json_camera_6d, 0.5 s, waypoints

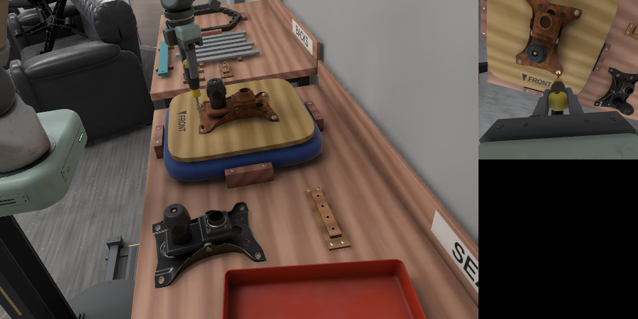R -121 -223 967, 11 81 58, 48 47 -74, 31. Base. Camera 624, -11 -81 -58
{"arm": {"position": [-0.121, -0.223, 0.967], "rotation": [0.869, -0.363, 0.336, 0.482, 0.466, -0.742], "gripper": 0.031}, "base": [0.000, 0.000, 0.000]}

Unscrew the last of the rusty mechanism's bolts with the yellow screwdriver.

{"arm": {"position": [-0.122, -0.228, 0.965], "rotation": [0.957, 0.069, -0.280, -0.266, 0.588, -0.764], "gripper": 0.021}, "base": [0.000, 0.000, 0.000]}
